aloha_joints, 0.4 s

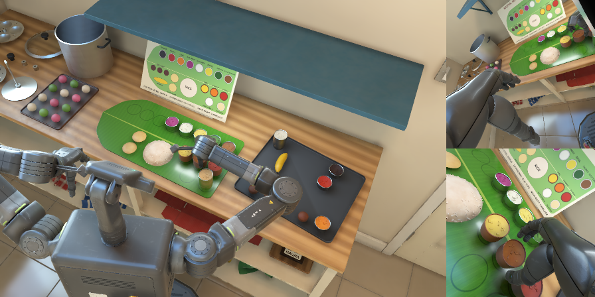R joints 92 48 -81 116 55 -76 62, 526 -151 63, 1 0 -100, 99 15 1, 67, tips 15 6 124, 24 87 126, 6 88 126, -10 40 66, -22 39 59. L joints 153 49 -65 136 126 -107 94, 225 158 324, 0 0 -100, -100 0 0, 96, tips 15 12 123, 21 -106 124, 4 -106 125, -13 -107 122, -28 -104 102. Torso joints 185. Base. Camera -357 -304 1307, 60 5 -80, 11 -99 3
[2.675, 0.860, -1.138, 2.368, 2.203, -1.860, 1.648, 1.00, 0.015, 0.012, 0.123, 0.021, -0.106, 0.124, 0.004, -0.106, 0.125, -0.013, -0.107, 0.122, -0.028, -0.104, 0.102, 1.609, 0.836, -1.418, 2.024, 0.953, -1.328, 1.077, 0.69, 0.015, 0.006, 0.124, 0.024, 0.087, 0.126, 0.006, 0.088, 0.126, -0.010, 0.040, 0.066, -0.022, 0.039, 0.059, 0.185, 0.000, 0.000, 0.000]

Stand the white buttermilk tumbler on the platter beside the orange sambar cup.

[2.675, 0.860, -1.138, 2.368, 2.203, -1.860, 1.648, 1.00, 0.015, 0.012, 0.123, 0.021, -0.106, 0.124, 0.004, -0.106, 0.125, -0.013, -0.107, 0.122, -0.028, -0.104, 0.102, 1.666, 0.931, -1.348, 1.918, 1.098, -1.308, 0.872, 0.69, 0.015, 0.006, 0.124, 0.024, 0.087, 0.126, 0.006, 0.087, 0.126, -0.010, 0.040, 0.066, -0.021, 0.039, 0.058, 0.185, 0.000, 0.000, 0.000]
